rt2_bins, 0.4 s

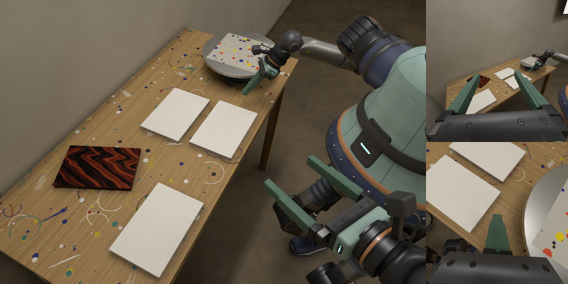R 252 -446 59, 53 -13 -84, -25 -97 -1, 0. L 424 110 379, 25 -95 -16, -97 -25 -2, 80. Camera 640 346 795, -21 -62 -76, -95 31 1

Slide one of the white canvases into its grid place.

0 128 128 126 129 131 126 250 128 128 128 128 128 128 0
